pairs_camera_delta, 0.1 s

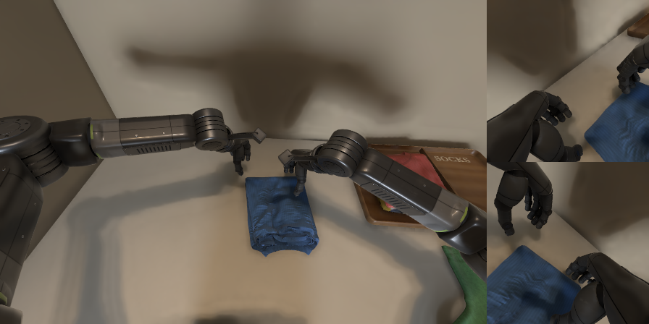R 142 52 603, -9 72 69, -12 -69 71, 69, tips 15 5 124, 21 89 125, 4 88 125, -12 88 122, -27 88 110. L 0 7 632, 16 74 66, -25 68 -69, 48, tips 15 -15 124, 21 -78 125, 4 -78 125, -13 -79 122, -27 -81 109. Base. Head 6 41. Camera 1332, -1 -69 -72

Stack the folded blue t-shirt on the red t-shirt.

R: position x=+11 y=-11 z=+12 rotation rx=-0.6 ry=-2.5 rz=-1.1 grip=-8 thumb thumb_x=+0 thumb_y=+4 thumb_z=+0 index index_x=+0 index_y=-4 index_z=+0 middle middle_x=+0 middle_y=-5 middle_z=+0 ring ring_x=+0 ring_y=-4 ring_z=+0 little little_x=+0 little_y=-2 little_z=+0 | L: position x=+12 y=+7 z=+3 rotation rx=-0.7 ry=-0.3 rz=-0.4 grip=-1 thumb thumb_x=+0 thumb_y=-1 thumb_z=+0 index index_x=+0 index_y=+1 index_z=+0 ring ring_x=+0 ring_y=+0 ring_z=+0 little little_x=+0 little_y=+0 little_z=+0 | head pan=+0.1 tilt=+0.0
